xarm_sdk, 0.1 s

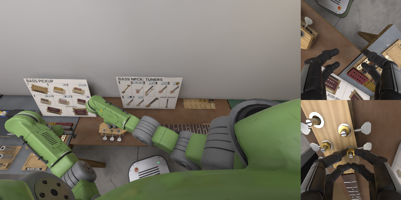R 427 125 64, -10 -19 -98, 90 -44 0, 15, tips 18 -16 146, 18 15 146, -18 6 143, -18 -7 143. L 386 412 134, 0 0 -100, -39 92 0, 55, tips 19 36 147, 18 -36 147, -18 -36 147, -18 35 147. Base. Head -16 57. Camera 100 -17 793, 52 -15 -84, -28 -96 0
right.set_servo_cartesian([427.2, 125.3, 63.6, -179.8, 12.3, 64.1])
right.set_gripper_position(102)
right.move_thumb(18.0, -16.0, 146.1)
right.move_index(18.4, 15.2, 145.7)
right.move_middle(-18.4, 6.2, 143.0)
right.move_ring(-18.4, -6.5, 142.9)
left.set_servo_cartesian([385.6, 411.7, 134.2, -179.8, -0.2, -157.0])
left.set_gripper_position(373)
left.move_thumb(18.5, 35.7, 147.0)
left.move_index(18.4, -35.6, 146.7)
left.move_middle(-18.4, -35.8, 146.8)
left.move_ring(-18.4, 35.3, 146.9)
base.move(0.0, 0.0, 0.0)
head.move(-16.0, 57.0)

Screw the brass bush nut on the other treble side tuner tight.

right.set_servo_cartesian([423.6, 127.8, 62.9, -180.1, 12.3, 46.7])
right.set_gripper_position(1)
right.move_thumb(18.1, -4.8, 141.7)
right.move_index(18.4, 1.5, 140.3)
right.move_middle(-18.4, -0.5, 140.0)
right.move_ring(-18.4, 0.2, 140.0)
left.set_servo_cartesian([385.6, 411.5, 134.3, -179.8, -0.1, -157.0])
left.set_gripper_position(372)
left.move_index(18.4, -35.2, 146.3)
left.move_middle(-18.4, -35.8, 146.9)
left.move_ring(-18.4, 35.2, 147.0)
base.move(0.1, 0.0, 0.0)
